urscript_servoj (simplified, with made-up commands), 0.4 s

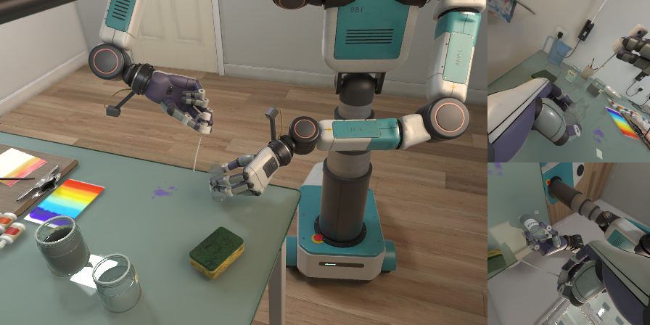R joints -31 138 -27 94 -146 -81 111, 445 -368 209, 66 70 -26, -73 53 -43, 19, tips 15 26 122, 24 63 123, 7 58 122, -8 29 64, -17 31 57. L joints 47 -3 -84 85 -20 -37 142, 436 -350 59, 0 -94 -34, -100 0 0, 30, tips 15 -21 122, 24 -65 123, 6 -66 123, -8 -29 64, -17 -32 57. Torso joints 330. Camera 1131 -188 637, -79 -12 -60, -11 99 -5
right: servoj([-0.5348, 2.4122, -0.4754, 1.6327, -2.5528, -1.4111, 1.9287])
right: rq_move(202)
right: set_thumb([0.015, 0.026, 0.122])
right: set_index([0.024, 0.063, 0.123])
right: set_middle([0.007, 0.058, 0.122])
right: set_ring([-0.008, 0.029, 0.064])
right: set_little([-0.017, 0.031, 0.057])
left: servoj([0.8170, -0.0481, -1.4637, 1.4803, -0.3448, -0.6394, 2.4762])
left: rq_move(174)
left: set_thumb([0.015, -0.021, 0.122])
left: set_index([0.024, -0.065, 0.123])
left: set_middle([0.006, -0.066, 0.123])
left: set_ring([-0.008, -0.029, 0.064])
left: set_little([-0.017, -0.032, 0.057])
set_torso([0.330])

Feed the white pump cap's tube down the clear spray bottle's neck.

right: servoj([-0.5149, 2.3993, -0.5306, 1.7056, -2.4311, -1.4444, 2.0986])
right: rq_move(241)
right: set_thumb([0.018, 0.051, 0.112])
right: set_index([0.022, 0.049, 0.119])
right: set_middle([0.005, 0.047, 0.117])
right: set_ring([-0.008, 0.029, 0.063])
right: set_little([-0.016, 0.031, 0.058])
left: servoj([0.8154, -0.0497, -1.4645, 1.4747, -0.3455, -0.6375, 2.4769])
left: rq_move(215)
left: set_thumb([0.016, -0.049, 0.113])
left: set_index([0.022, -0.053, 0.119])
left: set_middle([0.005, -0.052, 0.118])
left: set_ring([-0.008, -0.029, 0.063])
left: set_little([-0.016, -0.031, 0.058])
